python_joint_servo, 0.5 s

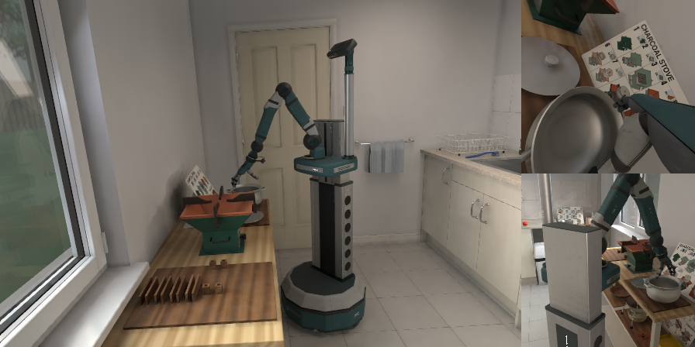R joints 35 22 135 -6 -24, 401 -242 155, -21 -15 -97, 95 -27 -16, 96, tips 15 -30 113, 21 122 113, 4 124 114. Torso joints 704. Base. Camera 1502 1347 668, -59 -77 -23, -78 62 -6
arm.servo_j([0.616, 0.381, 2.354, -0.108, -0.420])
arm.gripper.move(0.096)
arm.move_thumb(0.015, -0.030, 0.113)
arm.move_index(0.021, 0.122, 0.113)
arm.move_middle(0.004, 0.124, 0.114)
torso.move(0.704)
base.move(0.000, 0.000, 0.000)

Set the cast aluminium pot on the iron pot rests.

arm.servo_j([0.614, 0.498, 2.350, -0.221, -0.417])
arm.move_thumb(0.016, -0.027, 0.114)
arm.move_index(0.021, 0.117, 0.117)
arm.move_middle(0.004, 0.119, 0.118)
